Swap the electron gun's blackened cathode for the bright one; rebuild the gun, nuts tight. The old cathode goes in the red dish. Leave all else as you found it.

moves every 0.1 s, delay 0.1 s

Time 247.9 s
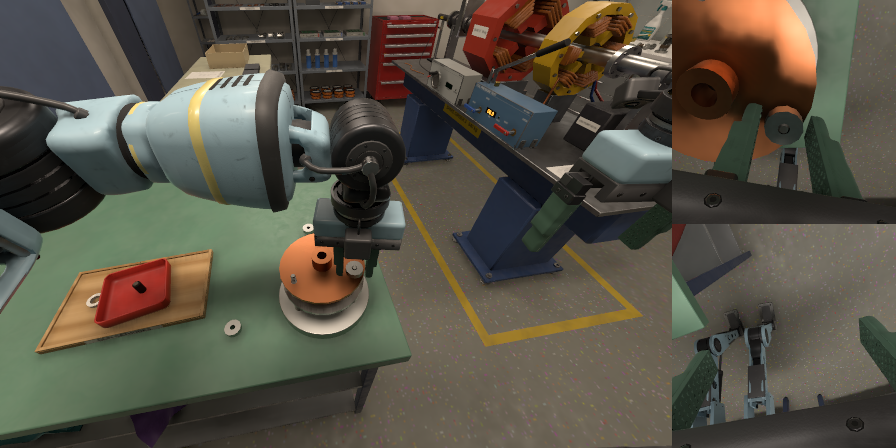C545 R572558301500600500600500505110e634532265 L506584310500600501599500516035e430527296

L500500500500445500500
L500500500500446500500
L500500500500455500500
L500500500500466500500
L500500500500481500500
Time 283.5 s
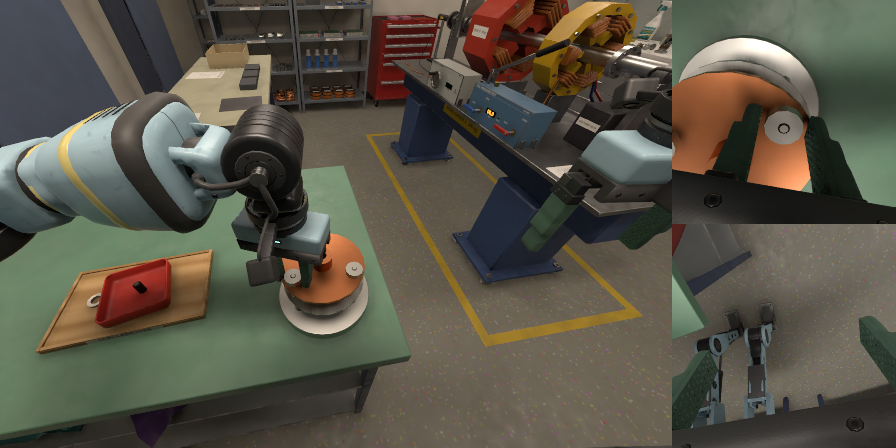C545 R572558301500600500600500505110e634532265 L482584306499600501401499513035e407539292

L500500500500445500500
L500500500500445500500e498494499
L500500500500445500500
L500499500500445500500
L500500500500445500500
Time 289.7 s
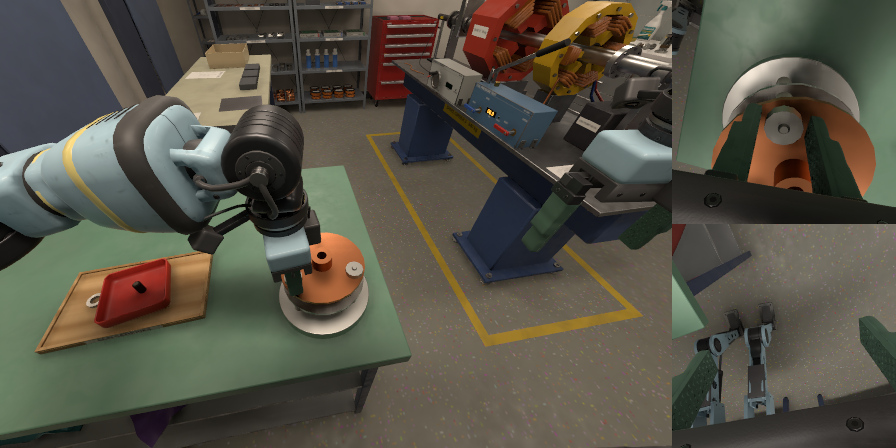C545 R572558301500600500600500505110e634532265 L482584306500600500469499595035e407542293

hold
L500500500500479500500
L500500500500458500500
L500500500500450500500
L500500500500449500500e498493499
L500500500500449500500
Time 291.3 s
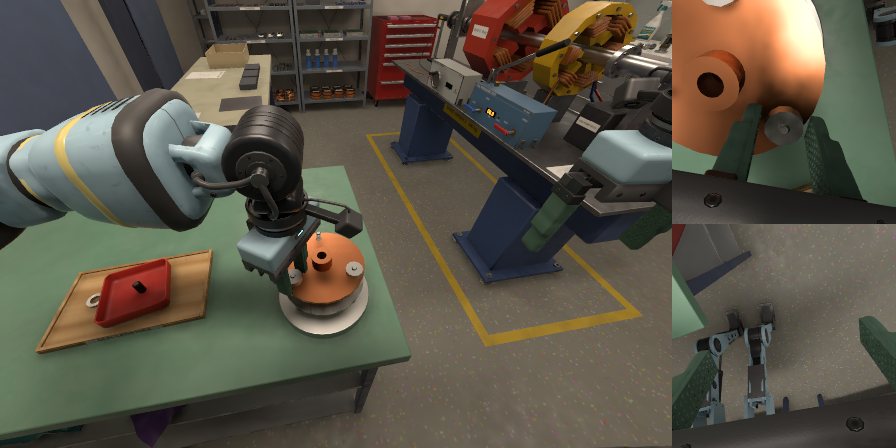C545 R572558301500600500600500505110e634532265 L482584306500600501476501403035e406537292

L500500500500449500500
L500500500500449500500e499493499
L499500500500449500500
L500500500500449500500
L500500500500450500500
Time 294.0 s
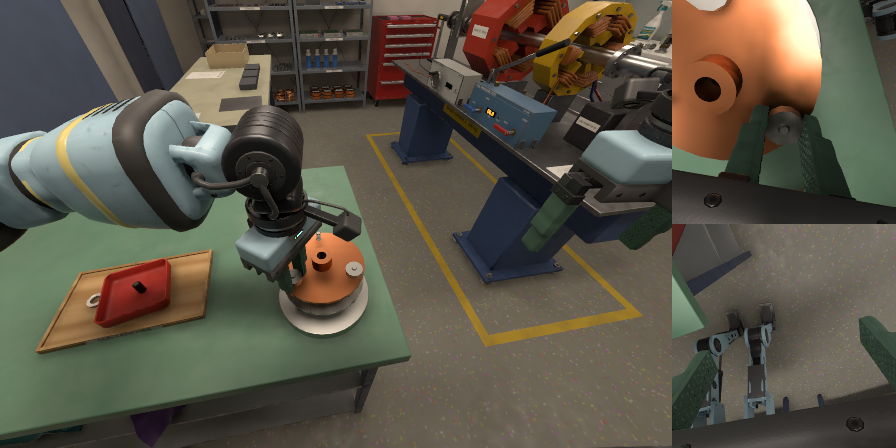C545 R572558301500600500600500505110e634532265 L482585306500600500436500424025e407538292

L500500500500556499500e500502500
L500500500500556499500
L500500500500556499500
L500500500501556499500
L500500500500556499500
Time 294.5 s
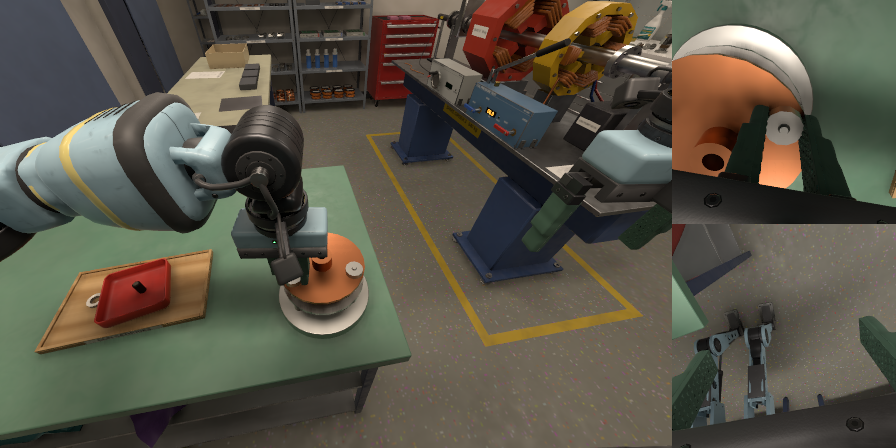C545 R572558301500600500600500505110e634532265 L482585306499600500400499506025e407540292

L500500500500556500500e500501500
L500500500500555500500
L500500500500547500500
L500500500500536500500
L500500500500521500500
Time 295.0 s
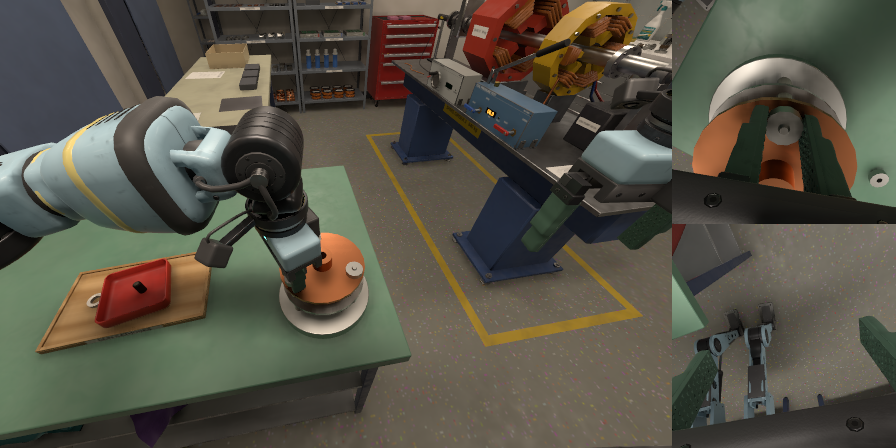C545 R572558301500600500600500505110e634532265 L482585306500600501448499585025e407542293

L500500500500509500500
hold
hold
L500500500500502500514
hold
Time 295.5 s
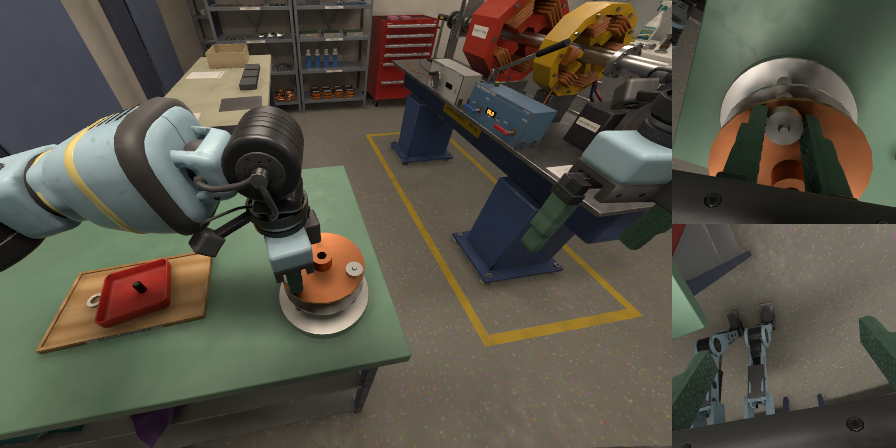C545 R572558301500600500600500505110e634532265 L482585306500600501464499593026e407542293

hold
hold
hold
hold
L500495500500492500500
L500488501500483500500
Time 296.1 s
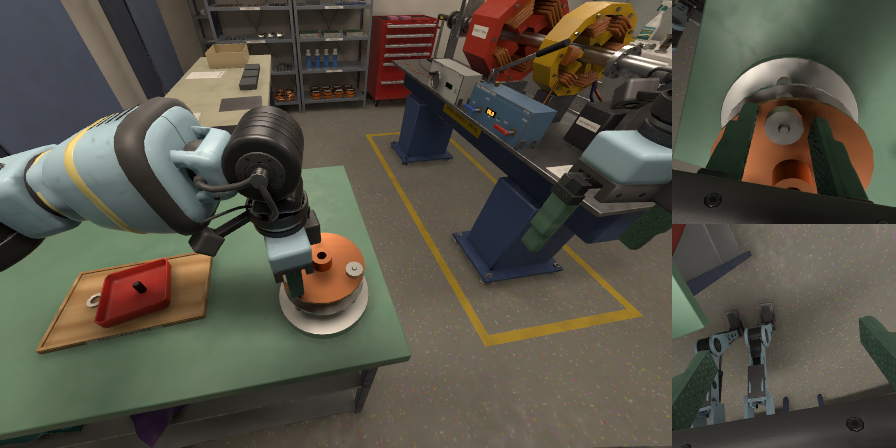C545 R572558301500600500600500505110e634532265 L482585306500600501466499594040e407542293

L500483506500474500500
L500482513500467500500e502486500
L500489524500459500500e505489501
L500496533500453500500e507494502
L499500538500450500500e510496503
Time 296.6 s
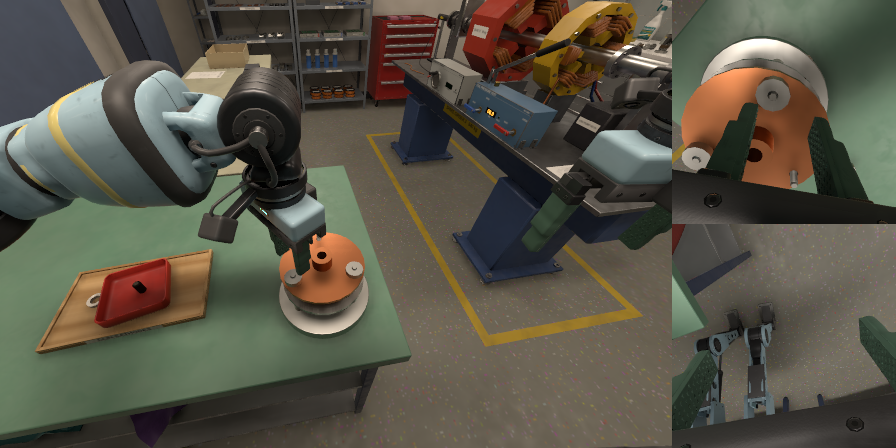C545 R572558301500600500600500505110e634532265 L482577313500600500417500556040e409536293

L499501540500449500500e511495503
L500500540500449500500
L500500540501449500500
L500501539501449500500
L500501539501449500500
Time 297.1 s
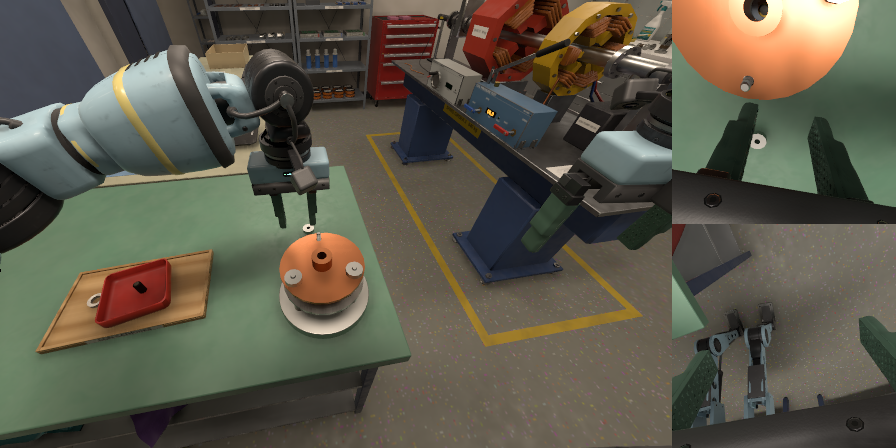C545 R572558301500600500600500505110e634532265 L481577332500600500403500474040e415535295

L500503539500449500500
L500506538500449500500
L500515534501449500500
L500524528501449500500
L499533518500449500500
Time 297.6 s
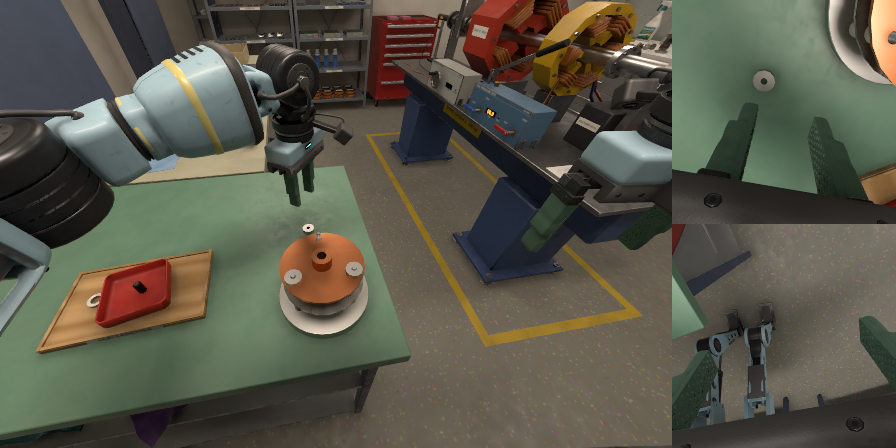C545 R572558301500600500600500505110e634532265 L481580353500600500466500406040e428536297

L500537509500450500500
L501538502501451500500
L500536500501454500500
L500527500500464500500
L500517500500477500500
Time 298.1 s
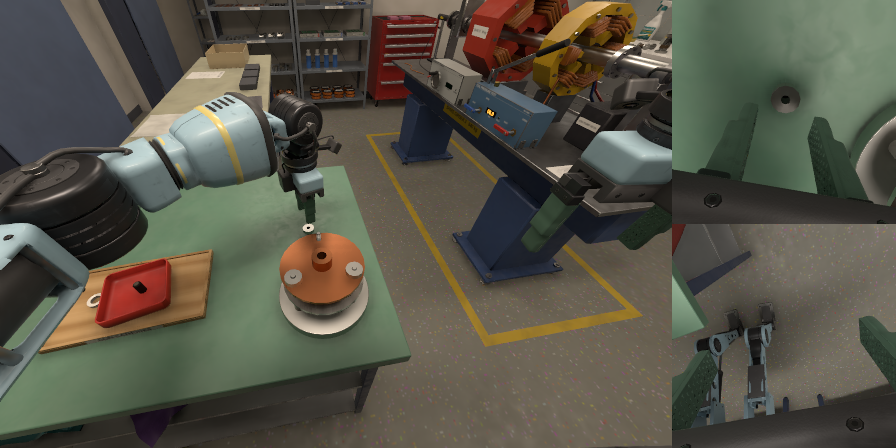C545 R572558301500600500600500505110e634532265 L480599358500600501554501416040e431545298

L501508500500489500500
hold
hold
L500500499500500500500
hold
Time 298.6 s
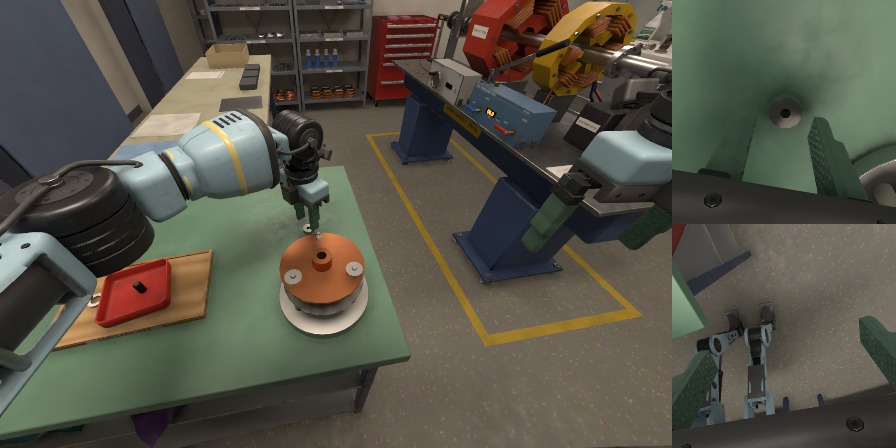C545 R572558301500600500600500505110e634532265 L481604358500600500571500429040e431548298

hold
L500506500
L500512500
L500515500
L500514500
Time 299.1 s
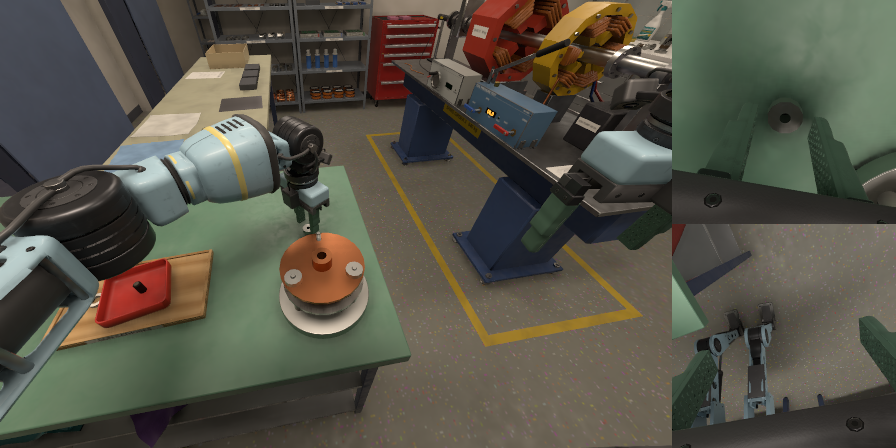C545 R572558301500600500600500505110e634532265 L480608358500600500571500430040e431550298

L500509500
hold
hold
L500500500500500500460
hold
hold
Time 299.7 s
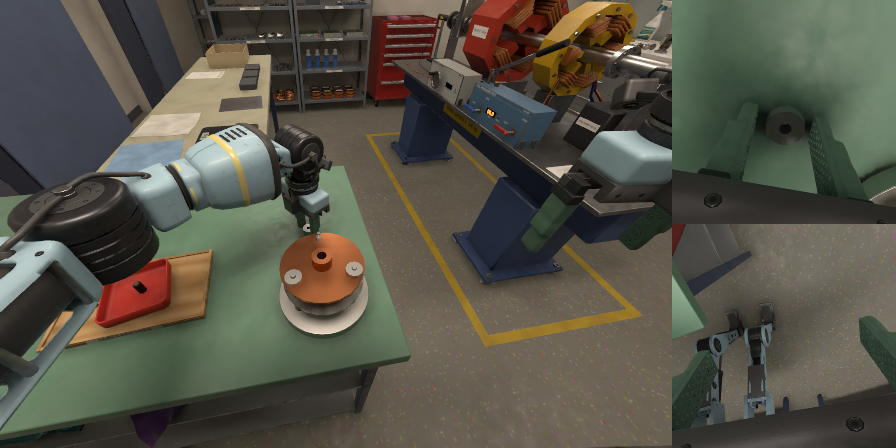C545 R572558301500600500600500505110e634532265 L480610358500600501571500430033e432551298

hold
hold
hold
L500492500500492500500
L500482500500481500500
L500468500500467500500
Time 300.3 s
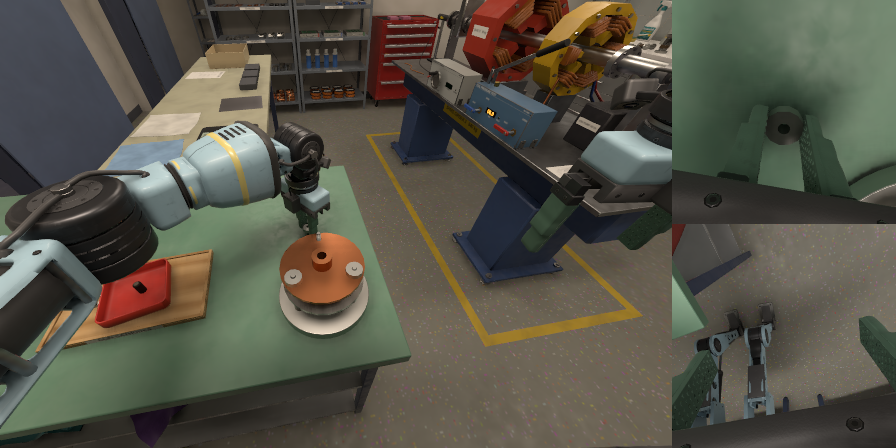C545 R572558301500600500600500505110e634532265 L480608358500600501577500436026e431551298

L500458500500455500500
L500452499500449500500
L501452497499447500500
L503458489499448500500
L506464481500451500500e492476498
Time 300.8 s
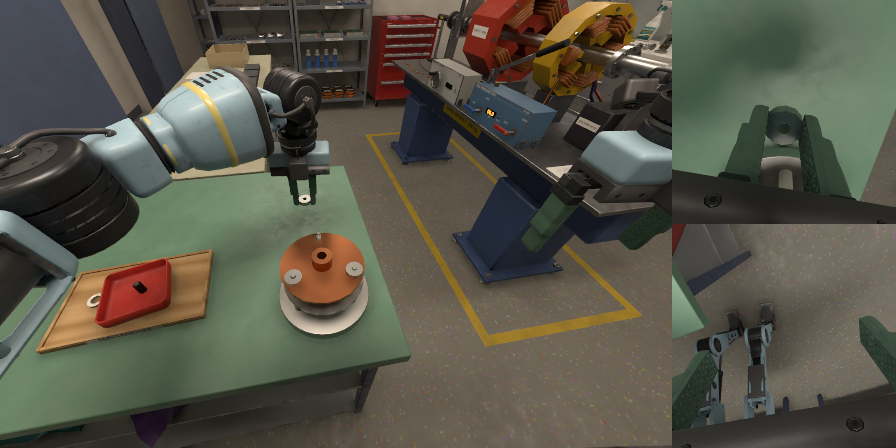C545 R572558301500600500600500505110e634532265 L481585357500600501599500517025e431540298

L507473474500454501500e487481496
L509482469499456500500e487483496
L511490465499457500500e488475494
L512492463499457500500
Re500500501 L512494462499456500500e495454486
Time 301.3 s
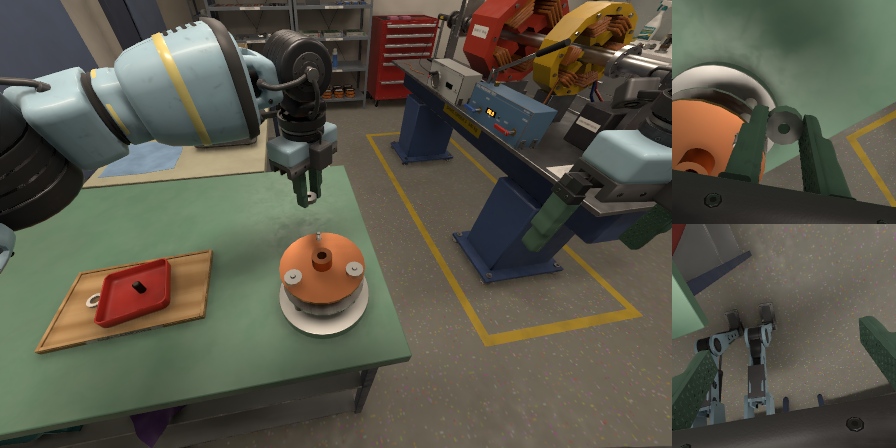C545 R572558301500600500600500505110e634532265 L486574341499600501554499584025e425527296

L509496469499463500500e501450484
L506496478500473500500e502467488
L504501487499485499500
L501498497500494499500
hold
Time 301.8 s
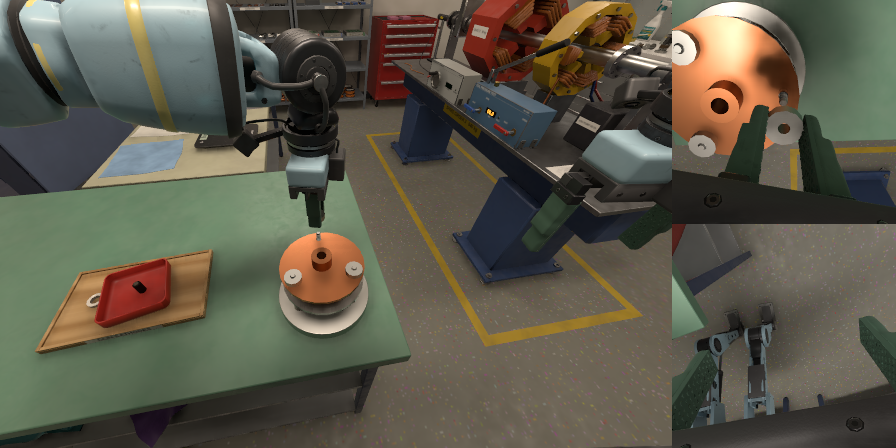C545 R572558301500600500600500505110e634532266 L490572328500600501506499600025e423511290

hold
L501504500500493500500
L501510500500485500500
L501514500500486500500
L501514500500492500500
